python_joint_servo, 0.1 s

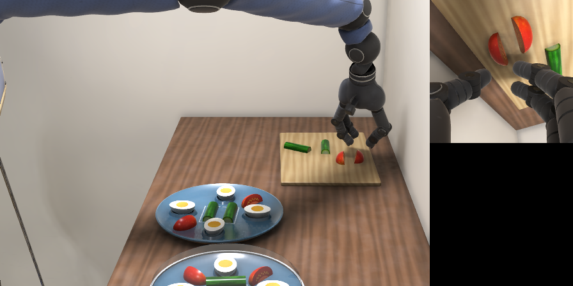R joints 95 27 -113 65 -53 20 2, 1025 -176 917, 16 30 -94, -69 72 11, 27, tips 0 -25 176, 15 24 178, -15 25 178. Torso joints 732. Base. Camera 368 -1653 1529, 18 91 -36, 98 -20 -3
arm.servo_j([1.666, 0.476, -1.980, 1.140, -0.932, 0.345, 0.029])
arm.gripper.move(0.027)
arm.move_thumb(0.000, -0.025, 0.176)
arm.move_index(0.015, 0.024, 0.178)
arm.move_middle(-0.015, 0.025, 0.178)
torso.move(0.732)
base.move(0.000, 0.000, 0.000)

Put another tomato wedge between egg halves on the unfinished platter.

arm.servo_j([1.653, 0.476, -1.978, 1.129, -0.925, 0.339, 0.033])
arm.gripper.move(0.021)
arm.move_thumb(0.000, -0.023, 0.176)
arm.move_index(0.015, 0.022, 0.177)
arm.move_middle(-0.015, 0.023, 0.177)
